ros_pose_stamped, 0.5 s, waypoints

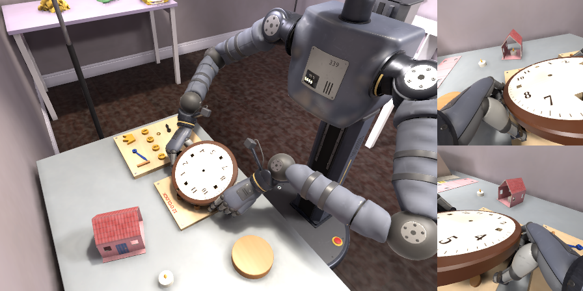R 485 -168 12, -4 47 -88, 99 12 2, 66, tips 19 -8 123, 17 101 125, 6 43 75, -10 40 66, -21 39 60. L 465 11 11, 7 -47 -88, -99 -12 -2, 66, tips 16 13 123, 18 -94 127, 6 -44 74, -10 -40 66, -22 -39 59. Base. Camera 787 428 726, -43 -60 -68, -82 58 1
right_pose: {position: {x: 0.4851, y: -0.1683, z: 0.0116}, orientation: {x: -0.642, y: -0.727, z: -0.169, w: 0.174}}
right_gripper: {position: 0.0656}
right_thumb: {thumb_x: 0.0191, thumb_y: -0.0082, thumb_z: 0.1230}
right_index: {index_x: 0.0172, index_y: 0.1014, index_z: 0.1250}
right_middle: {middle_x: 0.0064, middle_y: 0.0433, middle_z: 0.0748}
right_ring: {ring_x: -0.0099, ring_y: 0.0397, ring_z: 0.0663}
right_little: {little_x: -0.0215, little_y: 0.0390, little_z: 0.0599}
left_pose: {position: {x: 0.4648, y: 0.0106, z: 0.0105}, orientation: {x: 0.722, y: -0.646, z: 0.190, w: 0.156}}
left_gripper: {position: 0.0664}
left_thumb: {thumb_x: 0.0157, thumb_y: 0.0126, thumb_z: 0.1228}
left_index: {index_x: 0.0183, index_y: -0.0938, index_z: 0.1274}
left_middle: {middle_x: 0.0061, middle_y: -0.0438, middle_z: 0.0743}
left_ring: {ring_x: -0.0102, ring_y: -0.0400, ring_z: 0.0659}
left_little: {little_x: -0.0217, little_y: -0.0394, little_z: 0.0594}
base: {forward: 0.0000, left: 0.0000, turn_left: 0.000}

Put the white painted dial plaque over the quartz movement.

right_pose: {position: {x: 0.4869, y: -0.1866, z: 0.0116}, orientation: {x: -0.642, y: -0.727, z: -0.168, w: 0.173}}
right_gripper: {position: 0.0710}
right_thumb: {thumb_x: 0.0156, thumb_y: -0.0117, thumb_z: 0.1230}
right_index: {index_x: 0.0149, index_y: 0.1048, index_z: 0.1238}
right_middle: {middle_x: 0.0066, middle_y: 0.0440, middle_z: 0.0744}
right_ring: {ring_x: -0.0100, ring_y: 0.0398, ring_z: 0.0666}
right_little: {little_x: -0.0212, little_y: 0.0388, little_z: 0.0602}
left_pose: {position: {x: 0.4631, y: 0.0289, z: 0.0105}, orientation: {x: 0.727, y: -0.641, z: 0.184, w: 0.161}}
left_gripper: {position: 0.0701}
left_thumb: {thumb_x: 0.0154, thumb_y: 0.0125, thumb_z: 0.1235}
left_index: {index_x: 0.0154, index_y: -0.1054, index_z: 0.1231}
left_middle: {middle_x: 0.0059, middle_y: -0.0438, middle_z: 0.0751}
left_ring: {ring_x: -0.0104, ring_y: -0.0399, ring_z: 0.0667}
left_little: {little_x: -0.0214, little_y: -0.0395, little_z: 0.0594}
